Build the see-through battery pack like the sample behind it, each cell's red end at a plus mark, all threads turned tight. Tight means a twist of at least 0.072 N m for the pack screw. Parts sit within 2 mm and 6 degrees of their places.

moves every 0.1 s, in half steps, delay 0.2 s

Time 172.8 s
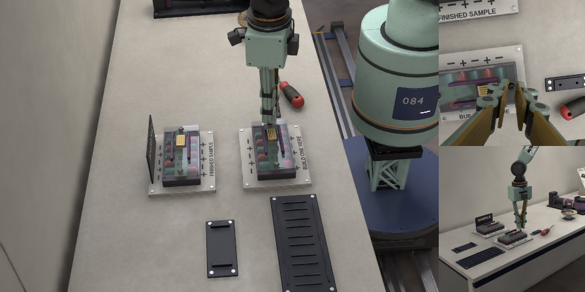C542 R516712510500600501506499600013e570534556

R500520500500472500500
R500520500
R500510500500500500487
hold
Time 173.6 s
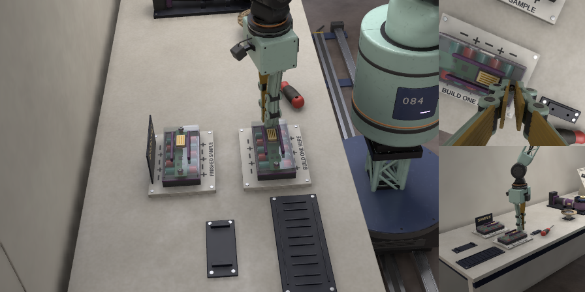C542 R516715510500600501471499596008e568535555

R500502500500534500500
R500502500500570500500
R500502500500584500500
R500500500500584500500
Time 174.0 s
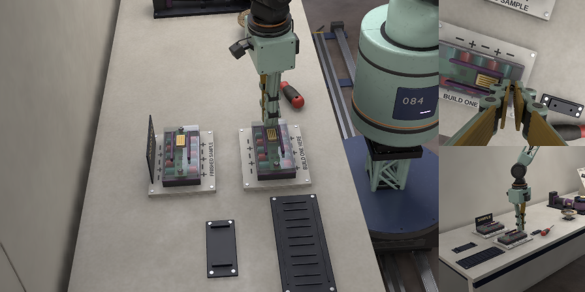C542 R516715510500600501487499599007e568535555

R500500500500584500500
R500500500500584500500
R500500500500582500500
R500500500500582500500
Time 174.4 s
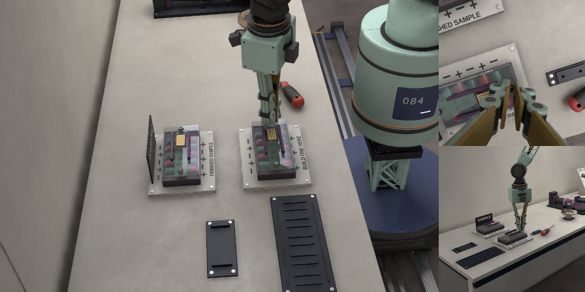C542 R516715510501600500548499588007e568535555

R500500500500584500500
R500500500500584500500
R500500500500582500500
R500500500500582500500
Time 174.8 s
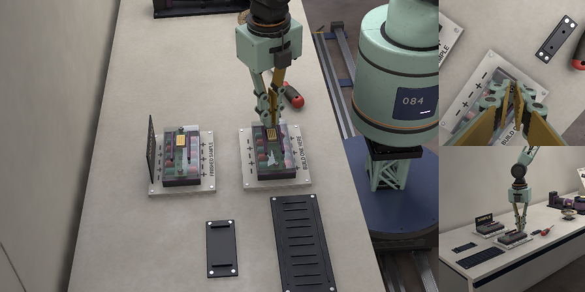C542 R516715510501600500593499537007e568535555

R500500500500582500500
R500500500500584500500
R500500500500584500500
R500500500500582500500
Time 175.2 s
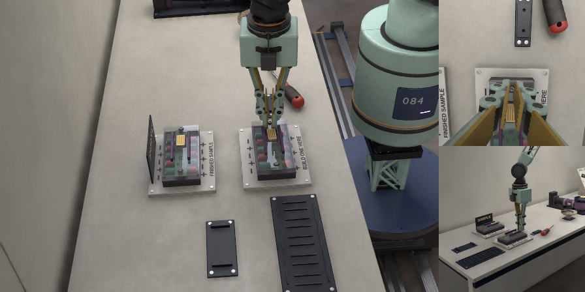C542 R516715510500600500597500476007e568535555

R500500500500582500500
R502500501500584500500
R502500501500584500500
R502500501500582500500
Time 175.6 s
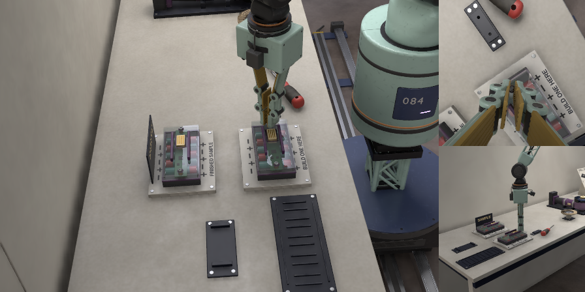C542 R516715510500600500566500425007e568535555

R500500500500582500500
R500500500500582500500
R500500500498584499500
R500500500498584499500
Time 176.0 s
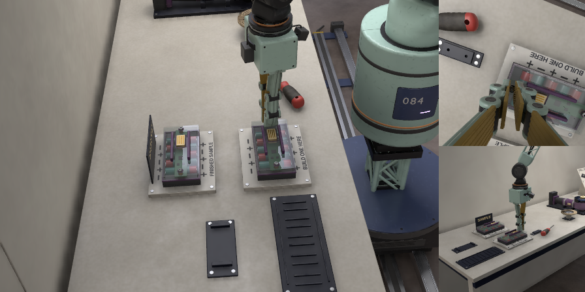C542 R516715510499600500517500402007e568535555

R500500500498582499500
R500500500500582500500
R500500500500582500500
R501500498500584500500
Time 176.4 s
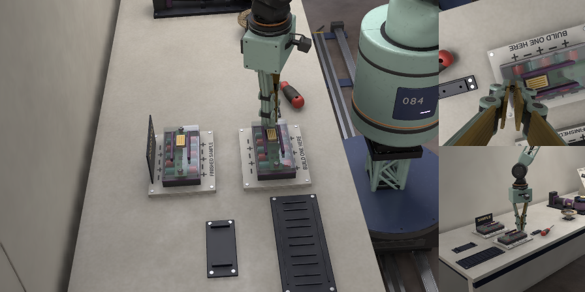C542 R516715510499600500457499410007e568534555

R501500498500584500500
R501500498498582499500
R500500500498582499500
R500500500498584499500
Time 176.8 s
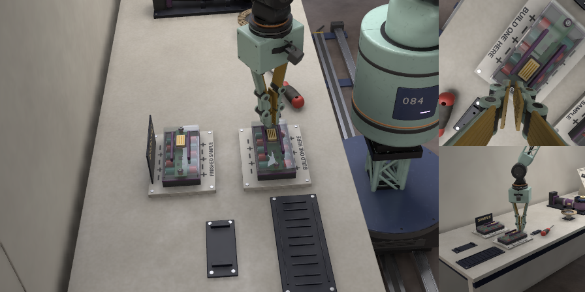C542 R516715510499600501409500458007e568535555

R500500500502584501500
R500500500502582501500
R501500498500582500500
R500500500500584500500
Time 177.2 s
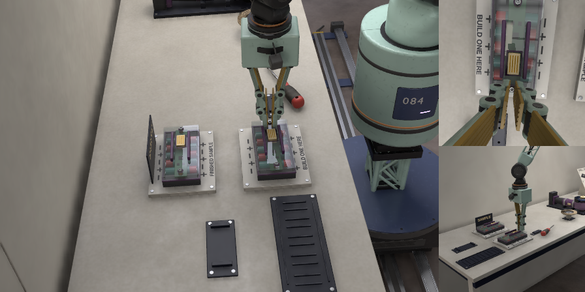C542 R516715510500600501402500518008e568535555

R500500500500562500500
R500500500500528500510
R500500500500506500505
hold
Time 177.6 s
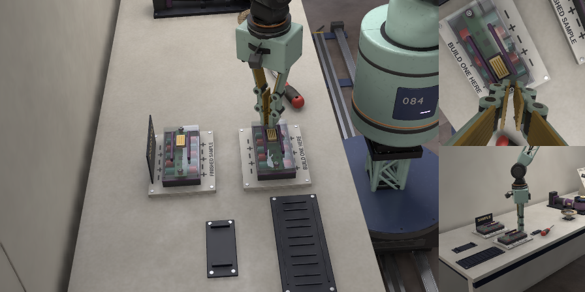C542 R516715510500600501418500558008e568535555

hold
hold
hold
R505470506
R509442511500496500500
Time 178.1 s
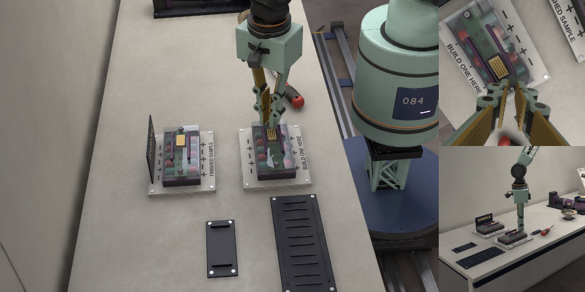C542 R516715510500600501418500558013e568535555

R515448519505470497503
R514482521513442492505
R510500520518424489500
R511500518518416489500
